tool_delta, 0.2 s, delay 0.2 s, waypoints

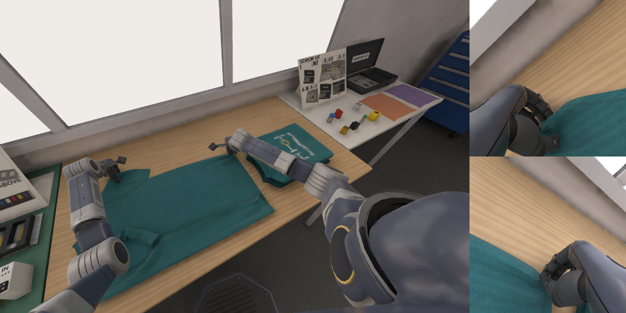R -22 634 563, -1 100 4, -23 -4 97, 0, tips 15 50 119, 20 58 126, 3 55 124, -12 50 122, -28 52 109. L -523 639 433, -2 100 4, 47 4 -88, 24, tips 15 -29 124, 21 -66 125, 4 -68 125, -13 -66 122, -27 -68 110. Base. Camera 1454, 0 76 65, 100 0 0

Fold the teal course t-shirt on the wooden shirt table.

R501501501500500501500t505523486i499478490m501491496r500500500l500500500 L500500504500501500476t503473490i499515495m500507498r500504500l500503500 B501500500
